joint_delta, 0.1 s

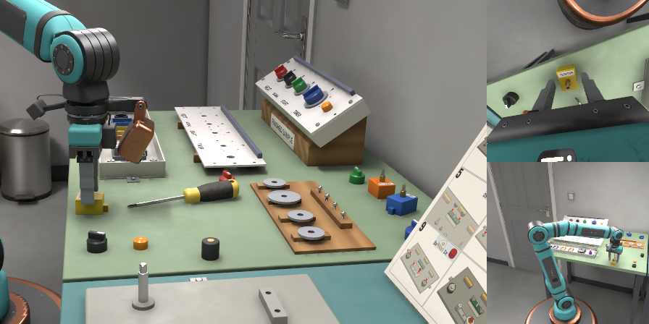R joints 31 -17 123 0 74 -43, 416 -211 37, 0 0 -100, -21 98 0, 50. Base. Camera 774 -1249 448, -10 95 -31, 99 11 4

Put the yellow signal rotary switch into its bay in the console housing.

R500502510500487500500 B500500500
